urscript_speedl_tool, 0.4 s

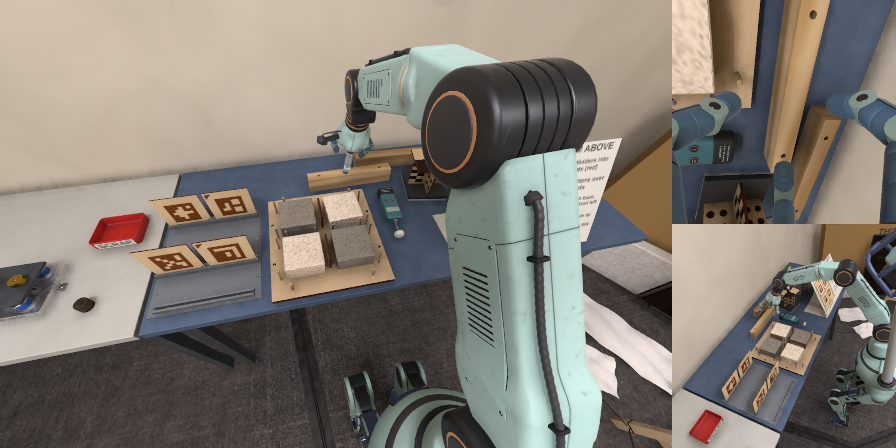R 37 466 610, -10 94 33, 17 -31 93, 72, tips 0 -44 146, 38 22 147, -38 22 146. Base. Head -12 53. Camera 627, 0 79 61, 100 0 0

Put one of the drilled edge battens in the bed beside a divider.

speedl(in_tool([-0.013, 0.109, 0.087, 0.12, -0.06, -0.65]), a=5)
rq_move(126)
set_thumb([0.000, 0.000, 0.000])
set_index([0.000, 0.000, 0.000])
set_middle([0.000, 0.000, 0.000])
set_base([0.000, 0.000, 0.000])
set_head([0.00, 0.00])
